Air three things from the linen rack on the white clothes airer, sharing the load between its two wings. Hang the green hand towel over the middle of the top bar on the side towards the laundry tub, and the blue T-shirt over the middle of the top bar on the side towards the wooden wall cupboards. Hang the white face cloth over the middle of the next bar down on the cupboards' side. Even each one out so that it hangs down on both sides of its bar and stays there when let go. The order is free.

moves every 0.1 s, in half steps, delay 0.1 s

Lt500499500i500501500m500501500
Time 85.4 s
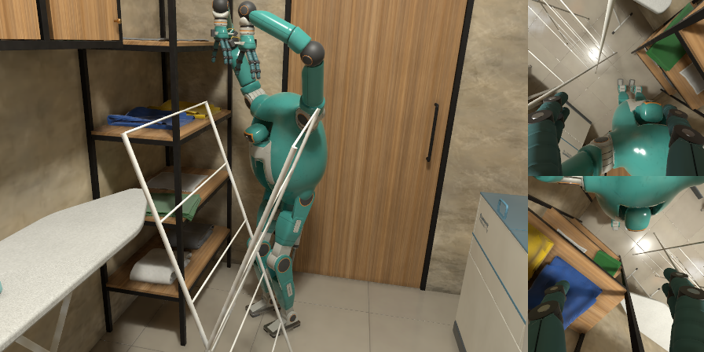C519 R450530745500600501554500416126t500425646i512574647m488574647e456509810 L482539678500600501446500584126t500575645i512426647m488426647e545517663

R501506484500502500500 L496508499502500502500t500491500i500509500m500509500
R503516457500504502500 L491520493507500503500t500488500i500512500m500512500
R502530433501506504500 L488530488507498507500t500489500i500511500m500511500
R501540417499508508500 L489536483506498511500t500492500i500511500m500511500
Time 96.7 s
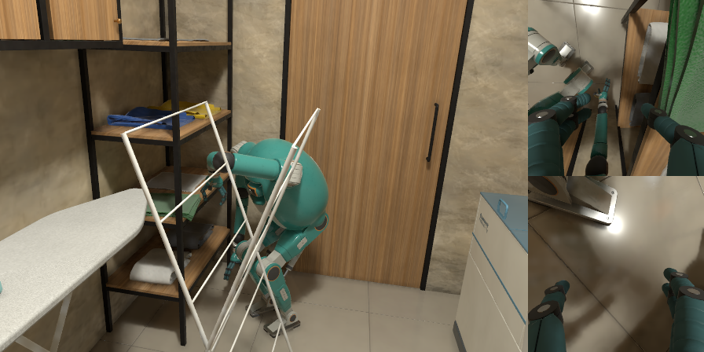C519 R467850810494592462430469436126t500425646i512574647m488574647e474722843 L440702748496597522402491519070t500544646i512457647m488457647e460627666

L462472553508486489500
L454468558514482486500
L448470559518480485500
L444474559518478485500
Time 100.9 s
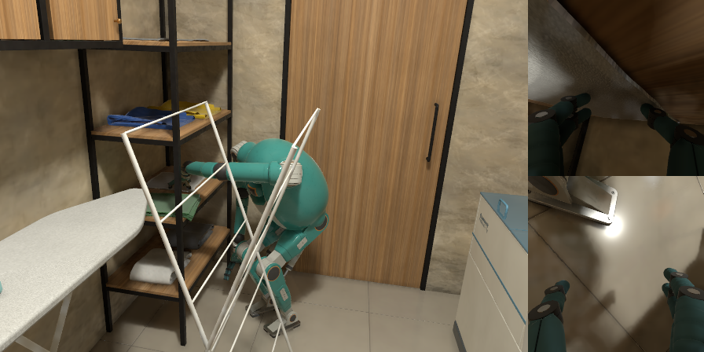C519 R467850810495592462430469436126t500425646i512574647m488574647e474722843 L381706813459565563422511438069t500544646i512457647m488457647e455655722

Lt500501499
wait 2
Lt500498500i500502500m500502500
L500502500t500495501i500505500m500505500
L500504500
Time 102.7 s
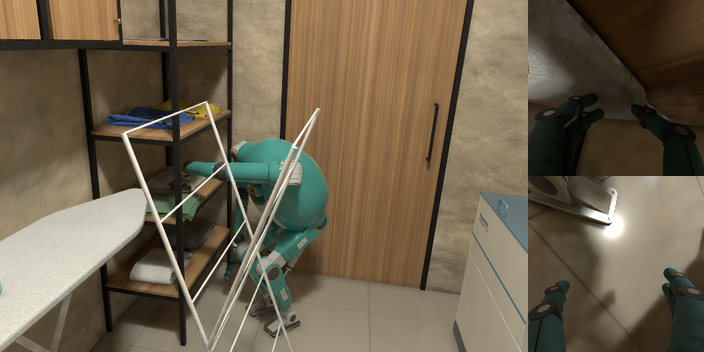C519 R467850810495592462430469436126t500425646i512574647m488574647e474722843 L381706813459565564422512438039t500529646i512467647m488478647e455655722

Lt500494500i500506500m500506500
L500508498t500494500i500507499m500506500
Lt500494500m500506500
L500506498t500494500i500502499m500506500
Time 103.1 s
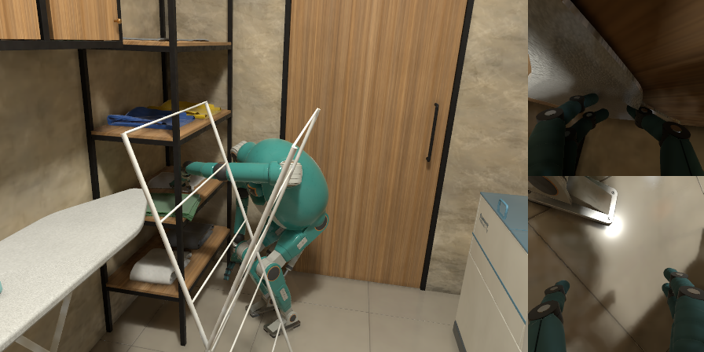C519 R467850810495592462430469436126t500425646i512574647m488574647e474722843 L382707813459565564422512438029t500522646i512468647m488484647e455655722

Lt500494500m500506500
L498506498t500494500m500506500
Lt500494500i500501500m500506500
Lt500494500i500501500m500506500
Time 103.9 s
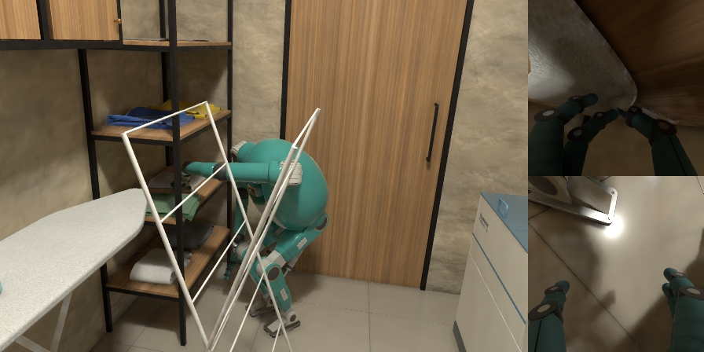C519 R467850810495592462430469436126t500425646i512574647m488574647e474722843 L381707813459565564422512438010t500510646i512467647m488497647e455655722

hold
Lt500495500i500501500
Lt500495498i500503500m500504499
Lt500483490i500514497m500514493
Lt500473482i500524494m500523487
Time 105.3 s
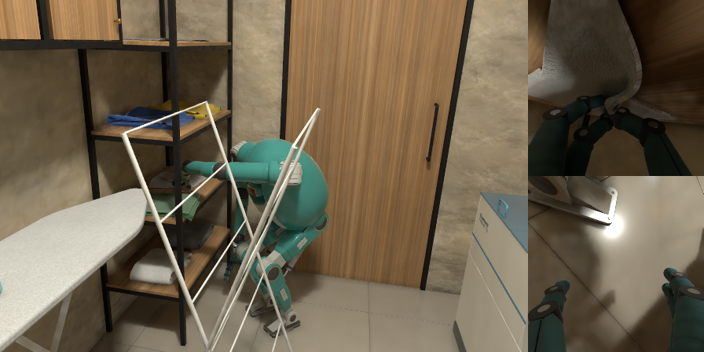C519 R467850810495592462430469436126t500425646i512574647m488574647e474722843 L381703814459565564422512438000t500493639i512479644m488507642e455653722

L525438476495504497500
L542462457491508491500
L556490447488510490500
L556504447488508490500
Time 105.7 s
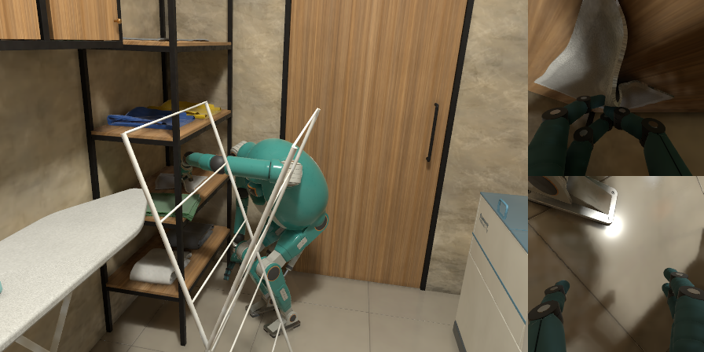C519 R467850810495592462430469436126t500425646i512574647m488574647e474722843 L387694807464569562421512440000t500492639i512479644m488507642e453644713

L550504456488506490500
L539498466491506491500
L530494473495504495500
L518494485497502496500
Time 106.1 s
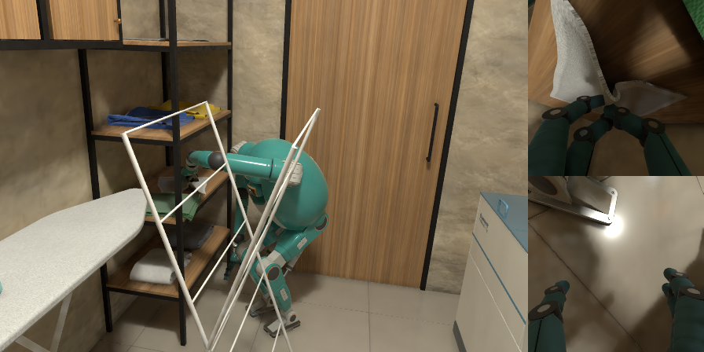C519 R467850810495592462430469436126t500425646i512574647m488574647e474722843 L398694797471576559419513443000t500492639i512479644m488507642e452636700

hold
L500500500
hold
Li500517494
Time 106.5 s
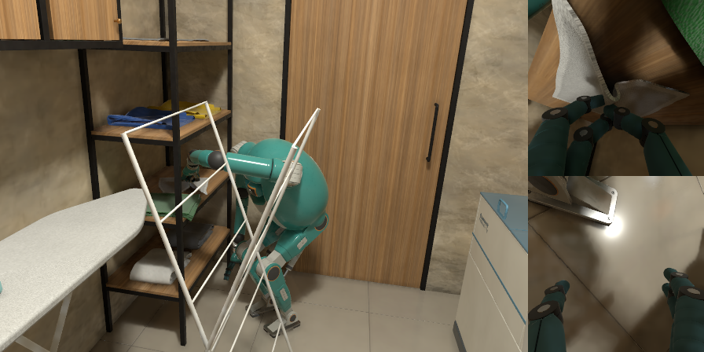C519 R467850810495592462430469436126t500425646i512574647m488574647e474722843 L399694797472576558419513443000t500492639i512479644m488507642e452635699

hold
hold
L513498490498502498500
L532496475495504495500
L550494460491504491500
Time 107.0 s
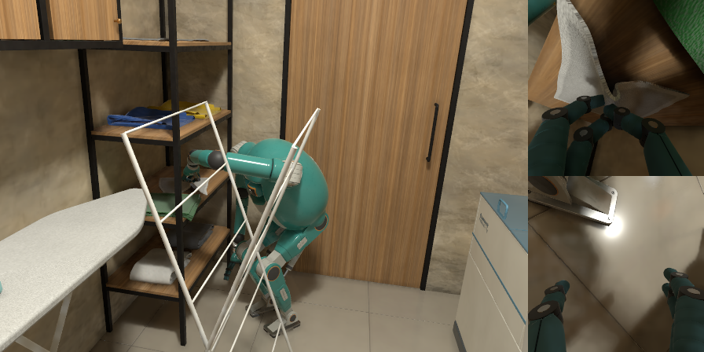C519 R467850810495592462430469436126t500425646i512574647m488574647e474722843 L401694795473577558418514444000t500492639i512479644m488507642e452635698

L563492450488504490500
L570490444488504490500
L576488442488506488500
L580486443488506486500
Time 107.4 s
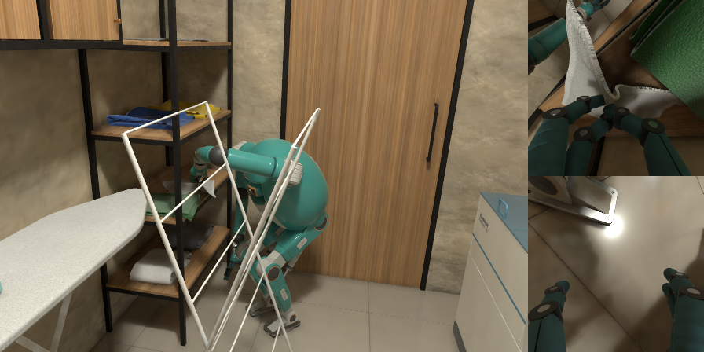C519 R467850810495592462430469436126t500425646i512574647m488574647e474722843 L417692782482584551418515445000t500492639i512479644m488507642e455625685

L580484445488504486500
L583484449486504486500
L583482451486504486500
L582480455486504486500e526458472
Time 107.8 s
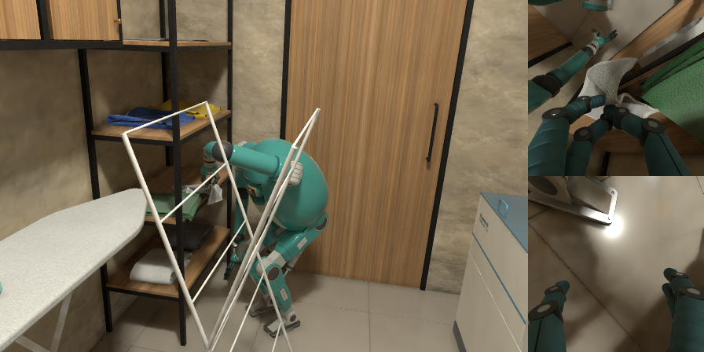C519 R467850810495592462430469436126t500425646i512574647m488574647e474722843 L435688770491590543418518446000t500492639i512479644m488507642e460617676

L579480461488502488500
L574480468488502488500
L565480476488502490500
L554484481491502491500
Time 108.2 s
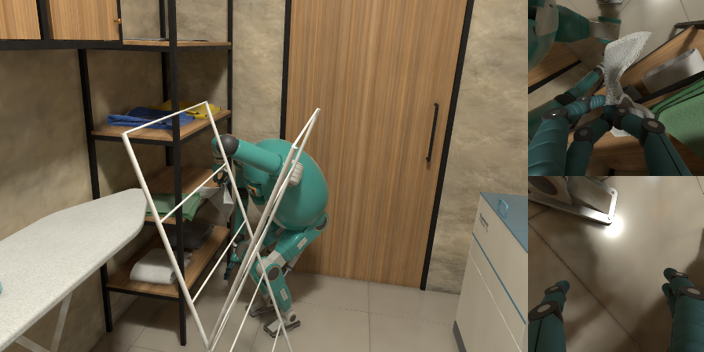C519 R467850810495592462430469436126t500425646i512574647m488574647e474722843 L451684763499594535419520445000t500492639i512479644m488507642e465609672

L545486487493502493500e507492495
L529490493e501502496
hold
L502500500500500498500
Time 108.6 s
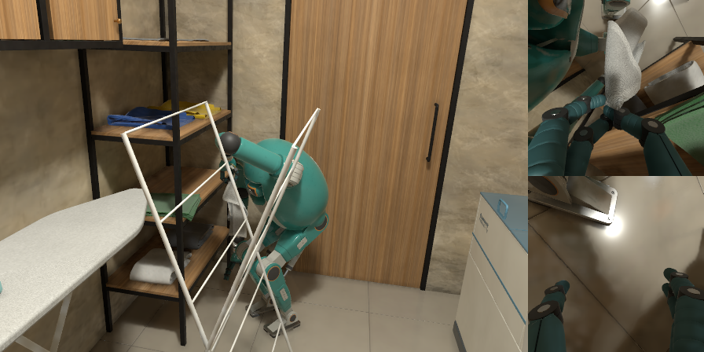C519 R467850810495592462430469436126t500425646i512574647m488574647e474722843 L458682761502595532419521445000t500492639i512479644m488507642e466608671

hold
hold
hold
R498494500 L500494500
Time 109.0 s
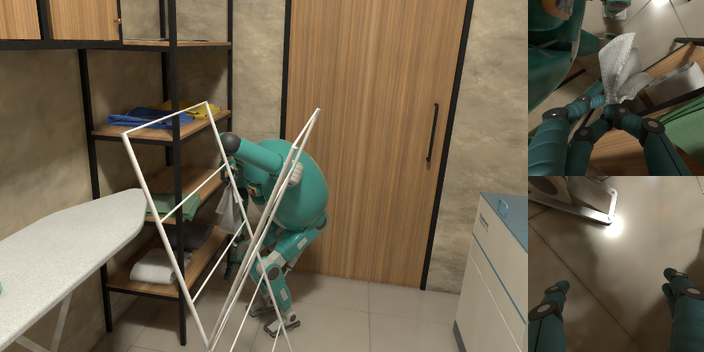C519 R467850810495592462430469436126t500425646i512574647m488574647e474722843 L458682761503595532419521445000t500492639i512479644m488507642e466608671

R498484498e498486502 L500484500e500490500
R498474498e500474498 L500472500e500482500
R498466498e500466498 L500464502498500502500e502472502
R498458498e499460506 L500458502e504468501
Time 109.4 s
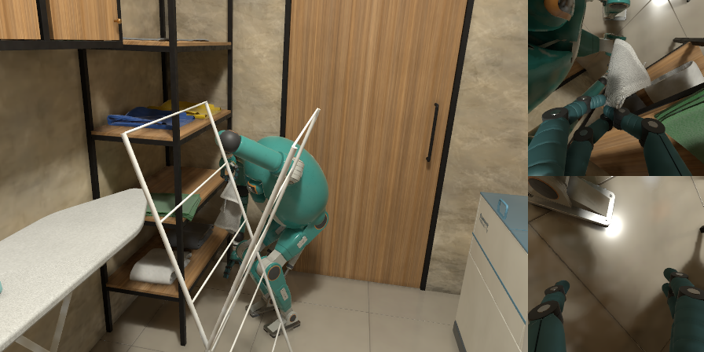C519 R466845809494592462430469436126t500425646i512574647m488574647e474719844 L458678761503595532419521445000t500492639i512479644m488507642e466606670

R498450498e499452516 L498448500e508464499
R500450500e498454514 L498450500e508464497
R500454502500500502500e500456510 L500454500e508462499
R498458498498500502500e499460504 L502458500e506462499
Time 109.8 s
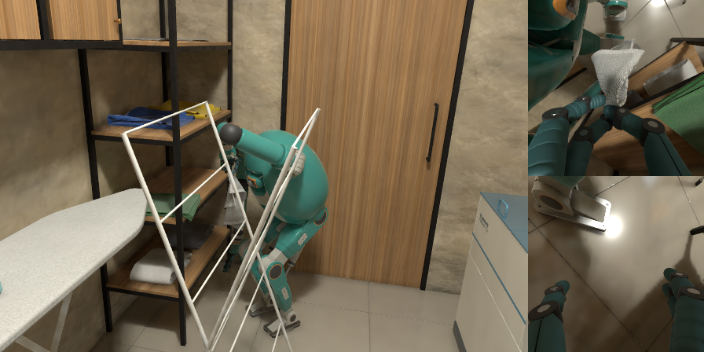C519 R466835809494592462430469436126t500425646i512574647m488574647e474709846 L458667761502595531419520445000t500492639i512479644m488507642e467599670

R498458498e499460504 L500458500e506462499
R498456498e499458506 L500456500e506462499
R500460498e500460502 L500458500e506460501
R498460500e500460502 L500458500e508460501
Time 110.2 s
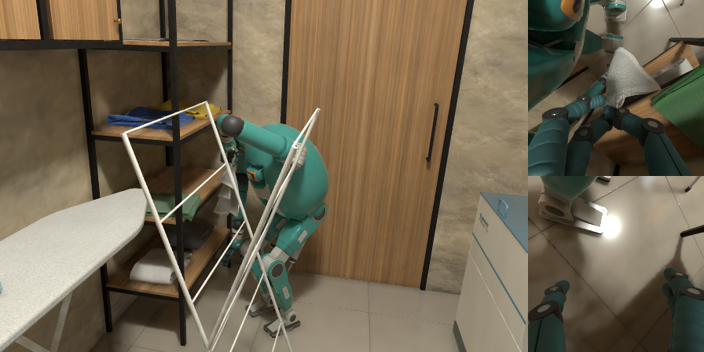C519 R465825809494592461430468436126t500425646i512574647m488574647e474700848 L458657761502595531419520445000t500492639i512479644m488507642e469590671

R498460500e500460502 L500460500e508460501
R498458498e498458502 L500458500e508460501
R498460498e500460498 L500460500e509458503
R498458500e500458498 L500458500500500502500e510456502
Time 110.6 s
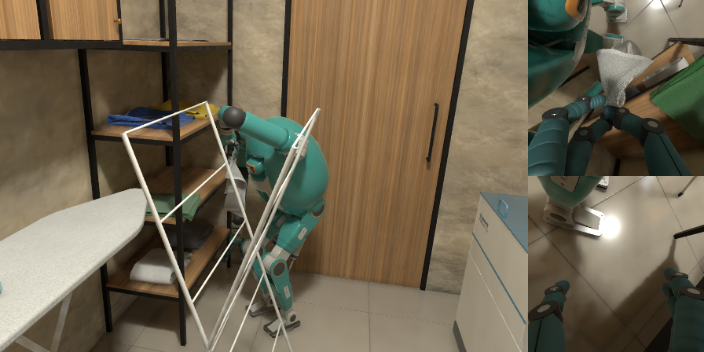C519 R465816808493592461430468436126t500425646i512574647m488574647e474691848 L458648761502595531419520445000t500492639i512479644m488507642e471581671

R498458498e500458498 L500458500e511454504
R498458498e500458498 L500456500e513454504
R500458498498500500500e500458500 L500456500e513454506
R498458500e502460498 L500458502e515456506
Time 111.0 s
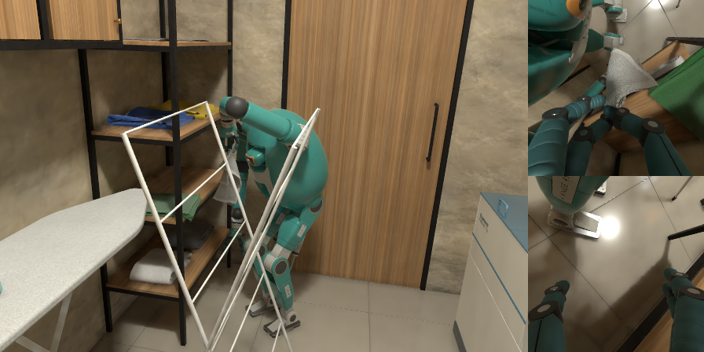C519 R464807808493592461430468436126t500425646i512574647m488574647e474682848 L458639761501595531419519445000t500492639i512479644m488507642e473571671

R498458502e502458498 L500458502498500500500e515456508
R500458500e501458496 L500460500e519454507
R504460499e501458496 L500460500500500500500e523456506
R507464503502500500500e505462493 L500466500e525460506
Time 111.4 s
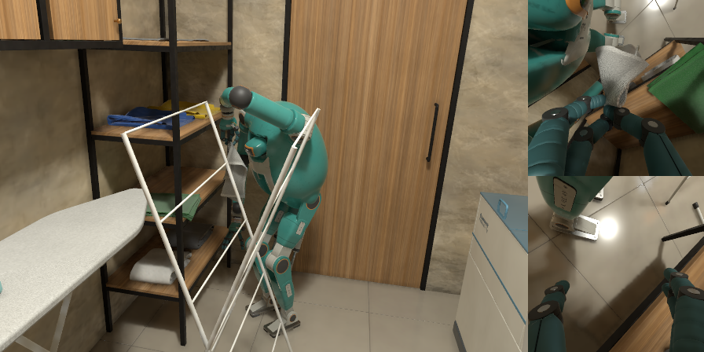C519 R464798808493591460430467436126t500425646i512574647m488574647e474673848 L458630761501595530419518445000t500492639i512479644m488507642e477561673

R509474505e506468485 L500474500502500498500e526466508
R511484508502500498500e506478487 L500486500e519480505
R514494510e503490495 L498498498502500498500e508498501
R511500508502500498500e500498502
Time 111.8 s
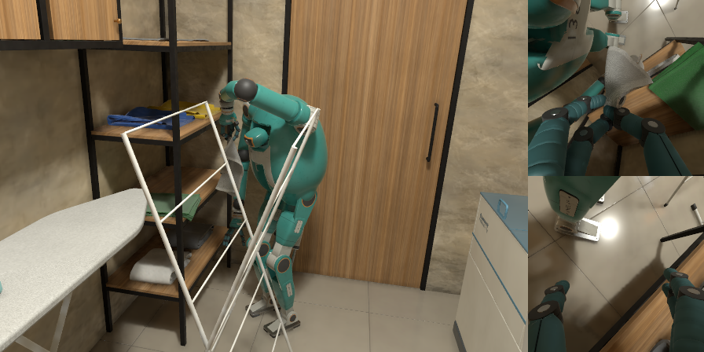C519 R466793809494592461430468436126t500425646i512574647m488574647e475666845 L458625761502595531419520445000t500492639i512479644m488507642e482554674

Re499500504
R493498495500500500500
hold
hold
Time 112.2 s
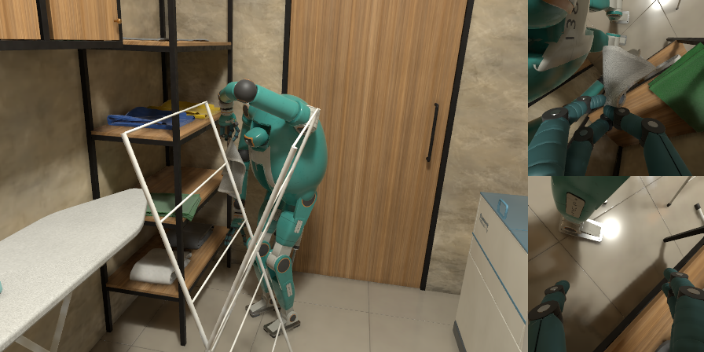C519 R467793810495592462430469436126t500425646i512574647m488574647e476666845 L458626761503595532419521445000t500492639i512479644m488507642e482555674

hold
hold
hold
hold
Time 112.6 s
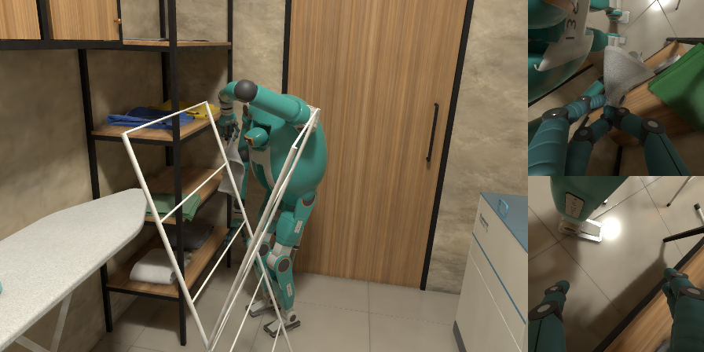C519 R467793810495592462430469436126t500425646i512574647m488574647e475666845 L458625761503595531419521445000t500492639i512479644m488507642e482555674

L503510483490498502500
L506524463480496503500
L508532446474496504500
L508536432468494505500
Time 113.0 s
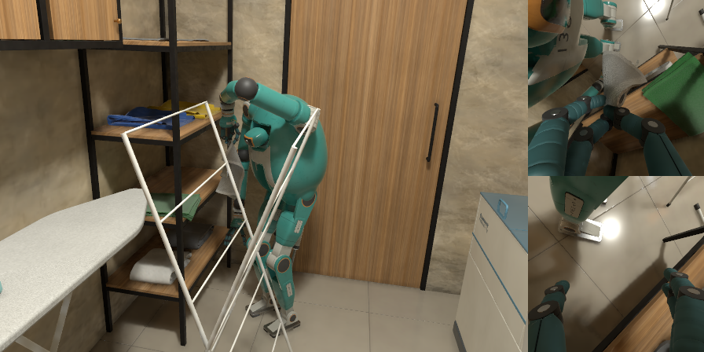C519 R467793810495592462430469436126t500425646i512574647m488574647e475666845 L459629755501597522420514442000t500492639i512479644m488507642e482553675

L509536418464494504500
L510532409464494504500
L511524403466494503500
L513516399466496503500
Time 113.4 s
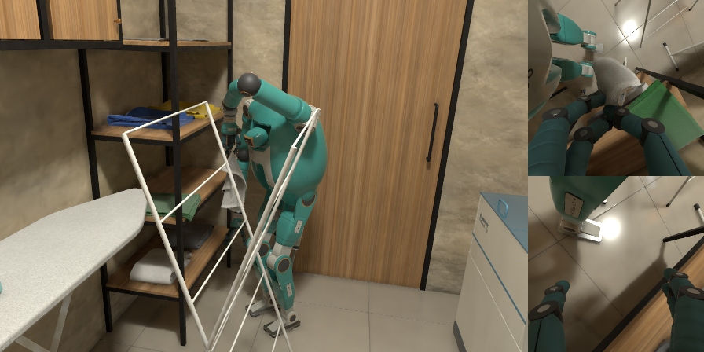C519 R467793810495592462430469436126t500425646i512574647m488574647e475666845 L461637734497600494423494437000t500492639i512479644m488507642e486548674

L512506397470496501500
L515500399471496498500
L516492398473494498500
L519484400475494498500e540474471
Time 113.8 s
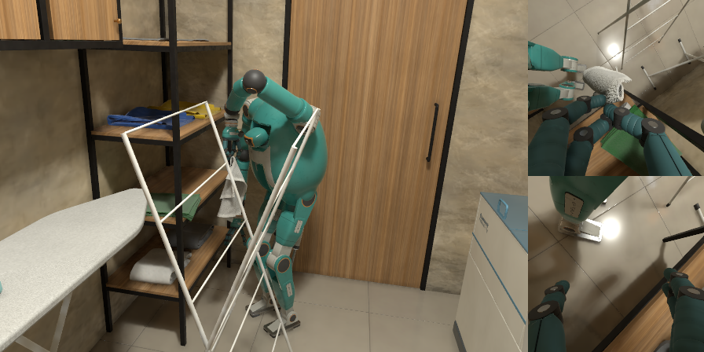C519 R467793810495592462430469436126t500425646i512574647m488574647e475666845 L464638711498596473425481437000t500492639i512479644m488507642e492544668

L523474401479494495500
L523468403481494495500
L526462405483492495500
L528458409485492494500
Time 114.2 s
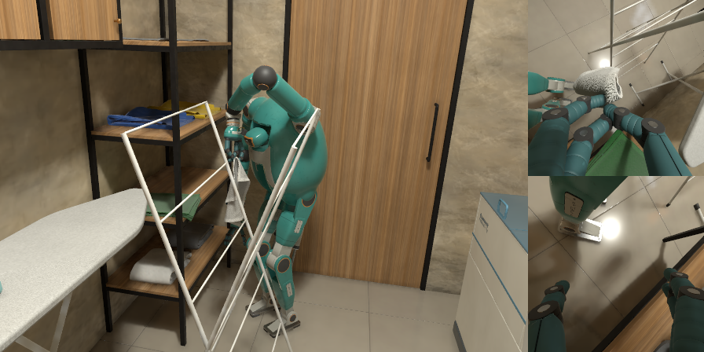C519 R467793810494592462430469436126t500425646i512574647m488574647e475666845 L469632692502592462427475437000t500492639i512479644m488507642e501541661

L533450414487490494500
L536444417489490494500e576476470
L541440423491490493500
L543436426495490495500
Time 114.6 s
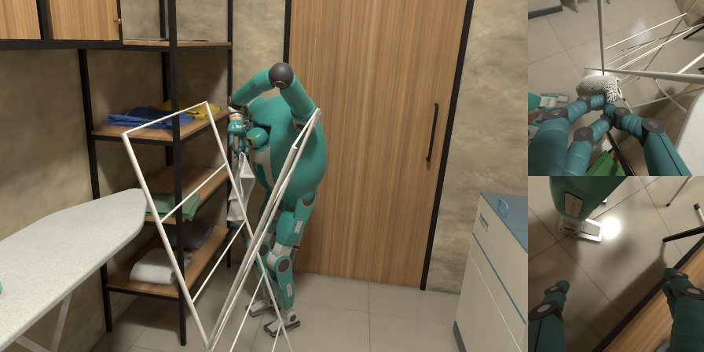C519 R467793810494592462430469436126t500425646i512574647m488574647e475666845 L477619671510588454431473433000t500492639i512479644m488507642e521536651

L548436430497488496500
L550434431500488498500
L548434430502488498500
L541438425504488499500
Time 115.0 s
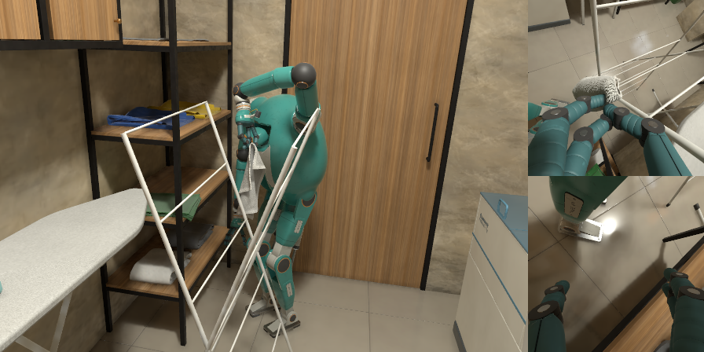C519 R467793810494592462430469436126t500425646i512574647m488574647e475666845 L487607657514588455435474428000t500492639i512479644m488507642e536536646

L523454413504490501500e570520483
L503468402507490503500e546520487
L488474397505490503500
L480474396502490502500
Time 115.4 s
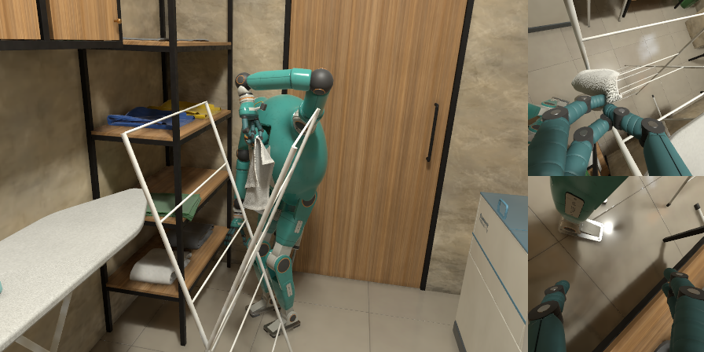C519 R467793810494592462430469436126t500425646i512574647m488574647e475666845 L490597635516591462443477421000t500492639i512479644m488507642e553542641

R502500502 L472478399500490502500
L464478402498492502500
L457480404496494503500
L455486404497496505500e454500501
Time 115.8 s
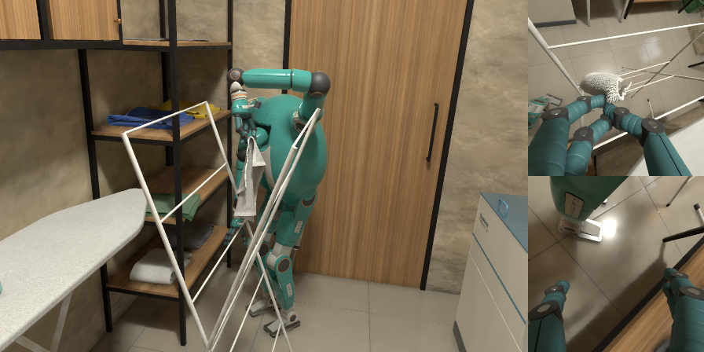C519 R467793810495592462430469436126t500425646i512574647m488574647e475666845 L483593613518591463448477417000t500492639i512479644m488507642e546543640

L457492404495498507500e454502501
L461496403495498507500e451508500
L464504402495498509500e453514497
L469506406494500513500
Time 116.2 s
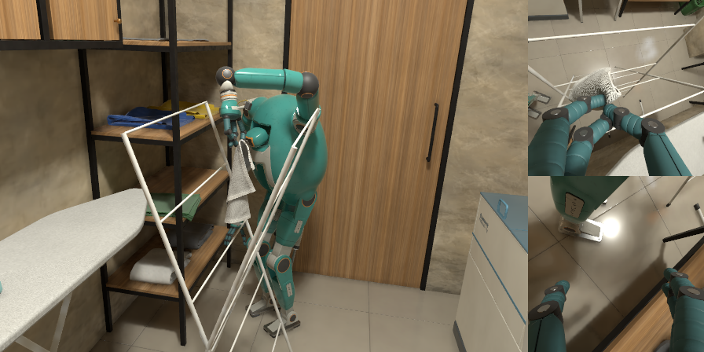C519 R467793810495592462430469436126t500425646i512574647m488574647e475666846 L475592592515591462452473417000t500492639i512479644m488507642e536545640

L473508417494502513500t500482487i500517494
L477510429496502513500
L477514445496502513500
L479512459496502513500
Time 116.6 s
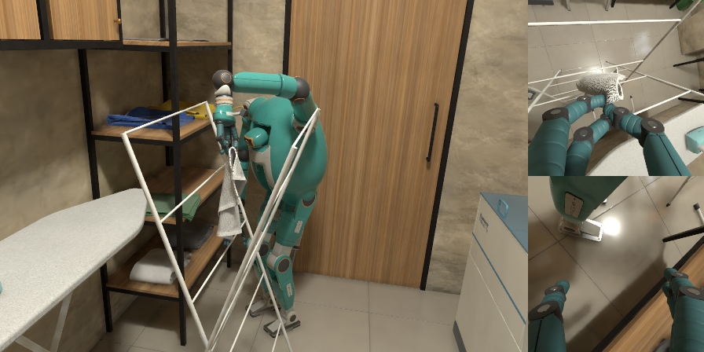C519 R467793810494592462430469436126t500425646i512574647m488574647e475666846 L471594577507591460454468418000t500491639i512479644m488507642e530549639

L486506478t500482486i500518494
hold
hold
hold
